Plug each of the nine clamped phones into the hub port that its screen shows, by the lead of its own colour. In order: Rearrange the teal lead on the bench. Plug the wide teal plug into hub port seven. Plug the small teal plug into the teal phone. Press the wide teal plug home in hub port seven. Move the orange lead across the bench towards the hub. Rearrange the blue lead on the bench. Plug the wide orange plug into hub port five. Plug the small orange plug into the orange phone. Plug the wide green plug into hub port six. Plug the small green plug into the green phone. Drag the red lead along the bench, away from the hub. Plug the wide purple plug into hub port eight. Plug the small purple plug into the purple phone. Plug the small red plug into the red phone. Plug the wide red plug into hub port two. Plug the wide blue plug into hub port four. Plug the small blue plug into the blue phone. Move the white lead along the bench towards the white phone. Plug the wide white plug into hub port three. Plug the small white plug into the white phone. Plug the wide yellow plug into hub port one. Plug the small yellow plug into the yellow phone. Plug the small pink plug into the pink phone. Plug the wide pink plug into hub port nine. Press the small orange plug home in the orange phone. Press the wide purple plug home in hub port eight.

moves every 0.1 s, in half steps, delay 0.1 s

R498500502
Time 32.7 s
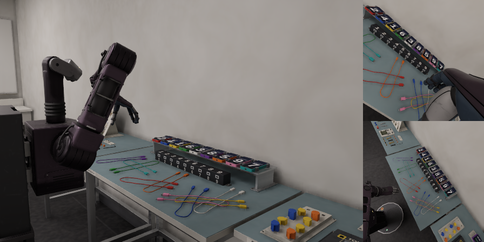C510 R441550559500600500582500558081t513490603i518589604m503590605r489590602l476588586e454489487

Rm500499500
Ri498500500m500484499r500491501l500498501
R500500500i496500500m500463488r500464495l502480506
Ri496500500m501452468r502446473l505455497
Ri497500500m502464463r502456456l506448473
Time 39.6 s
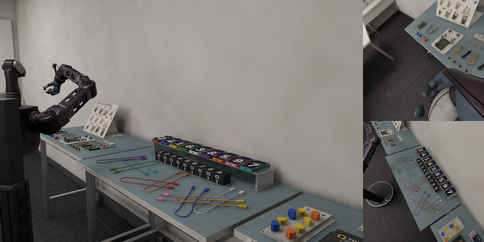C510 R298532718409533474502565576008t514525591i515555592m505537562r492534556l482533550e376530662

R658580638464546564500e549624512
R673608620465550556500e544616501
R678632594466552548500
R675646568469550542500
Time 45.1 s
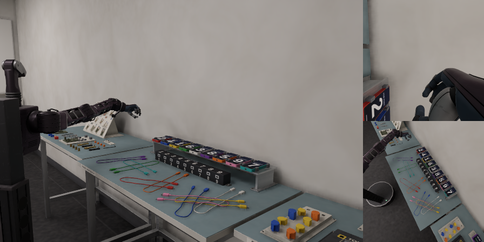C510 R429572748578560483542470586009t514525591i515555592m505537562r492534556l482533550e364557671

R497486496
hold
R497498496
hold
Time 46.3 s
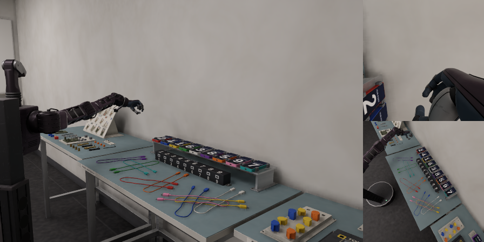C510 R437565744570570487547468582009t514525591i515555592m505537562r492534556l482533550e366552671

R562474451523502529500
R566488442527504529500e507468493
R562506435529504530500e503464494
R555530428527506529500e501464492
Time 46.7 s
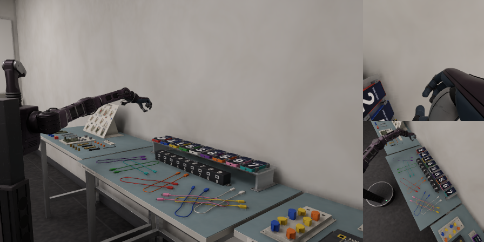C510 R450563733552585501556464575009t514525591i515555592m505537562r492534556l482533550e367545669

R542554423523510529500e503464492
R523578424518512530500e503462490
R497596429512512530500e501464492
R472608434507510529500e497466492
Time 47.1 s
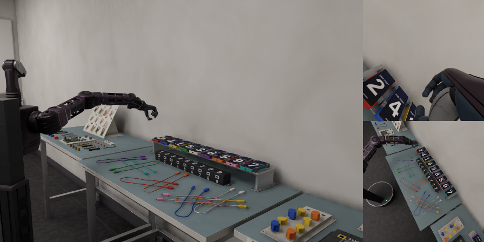C510 R456579718533594511570468564009t514525591i515555592m505537562r492534556l482533550e367537667

R447612443500508530500e495466489
R427608451494506530500e497468490
R415598457491502527500e497470490
R412582465489500525500e495476491
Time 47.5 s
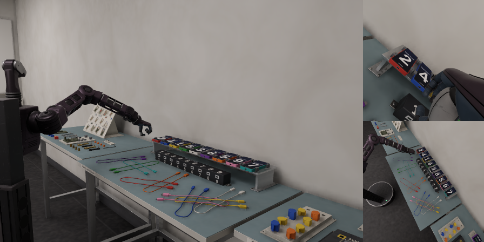C510 R441603707513599508577485561009t514525591i515555592m505537562r492534556l482533550e365530665

R415566469489498521500e497478492
R428550477490496517500e499482492
R450530484493496511500e503488494
R473516489495498505500e505492495
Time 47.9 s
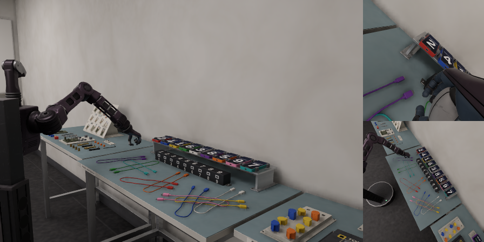C510 R426614703501600501577499563009t514525591i515555592m505537562r492534556l482533550e364526664

R489504495e504496497
R496500498500500502500e504498499
hold
R498498498
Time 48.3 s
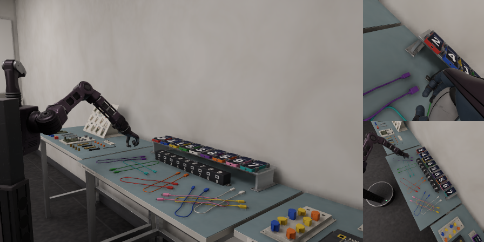C510 R425615702500600500577500564009t514525591i515555592m505537562r492534556l482533550e364526664

R494500497500504500500
R482508496500520500500
R470516494500532498500
R471516492500532498500e475506509
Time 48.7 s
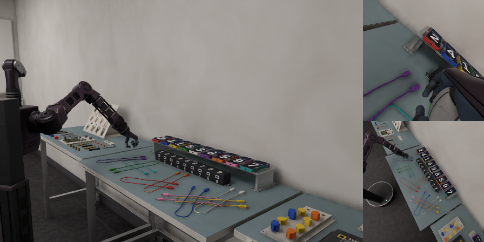C510 R422617701500600500585500553009t514525591i515555592m505537562r492534556l482533550e361526665

R477514493500526500500e479508507
R481512494500524500500e466520514
R480512496500524500500e443540523
R475516493500530500500e416562528
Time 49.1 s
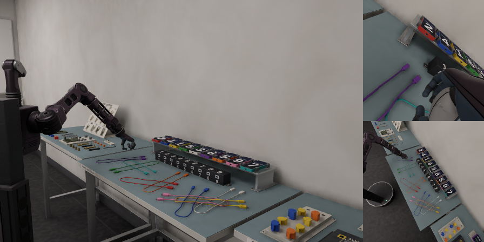C510 R418620701500600500593500537009t514525591i515555592m505537562r492534556l482533550e353531668

R467522492500538500500e400590528
R465526494500540500500e415588518
R470532496500532498500e445568507
R482530496500522498500e471544503
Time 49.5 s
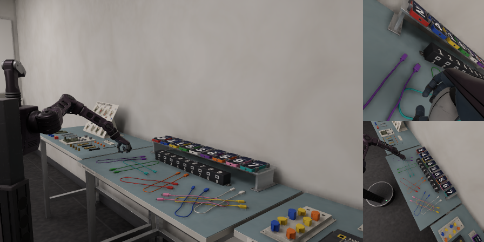C510 R411626699500600499599500512009t514525591i515555592m505537562r492534556l482533550e336547672

R492516497e492518501
Re498502500
hold
R498498498
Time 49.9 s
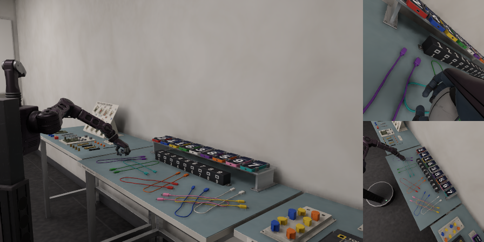C510 R411628699500600500600500508009t514525591i515555592m505537562r492534556l482533550e335550672

R498506498500504500500
R498520498500512500500
R498528500500516500500e500534502
R498528500502512500500e510524503
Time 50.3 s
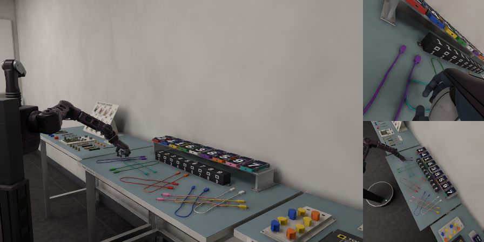C510 R411632699500600499600500501009t514525591i515555592m505537562r492534556l482533550e335555672

R500520498502506500500e506512501
R498508498e500508500
Re498504500
hold
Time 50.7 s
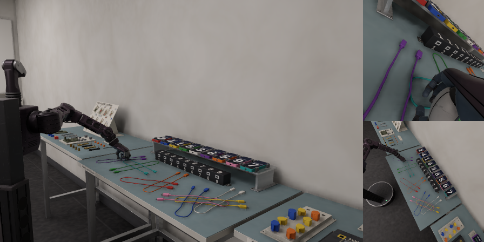C510 R411635699500600500600500498009t514525591i515555592m505537562r492534556l482533550e335557673

hold
R498500498
R498502498e504498500
R498502500e508494501
R498502500e508494501
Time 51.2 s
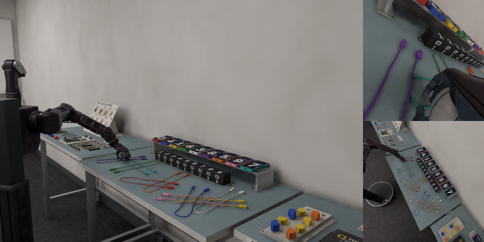C510 R411635699500600500600500498009t514525591i515555592m505537562r492534556l482533550e336556673

R498504498e506498501
R498502498e506498501
R498502498e504498500
R498502498500502500500e506498501
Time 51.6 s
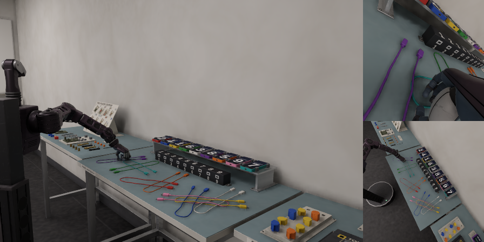C510 R411636699500600500600500498009t514525591i515555592m505537562r492534556l482533550e337556673

R498502498e506498501
R498504500e508498501
R498504500e508498501
Re508496501
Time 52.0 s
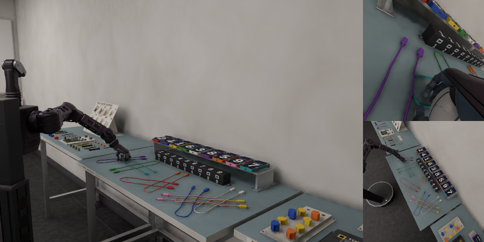C510 R411637699500600500600500497009t514525591i515555592m505537562r492534556l482533550e338555673

R498502498
R496502498
R496504498e504500500
R498504498e510498501
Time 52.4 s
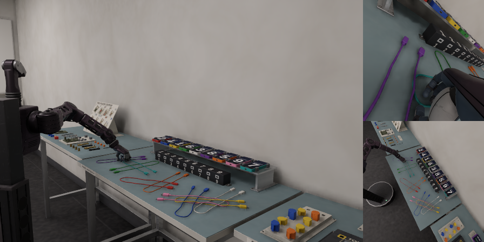C510 R411638699500600500600500497008t514525591i515555592m505537562r492534556l482533550e339555673

R498504498e508498501
R498498500i499500500e496502500
hold
hold
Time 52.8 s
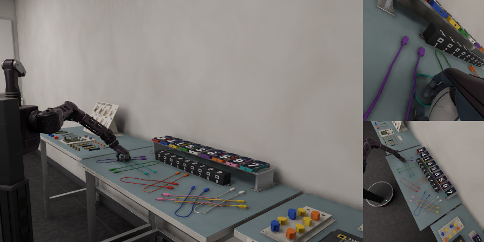C510 R411638699500600500600500497008t514524591i515554591m505537562r492534556l482533550e339555673

hold
R498498498
hold
Rt500505500i500495501
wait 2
Ri501495500
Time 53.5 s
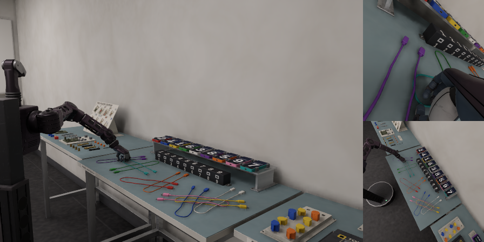C510 R411638699500600500600500497003t514528591i515550592m505537562r492534556l482533550e339555673

Ri501494500
Rt500502500
Rt500503500i500495500
Rt500504500i500495499
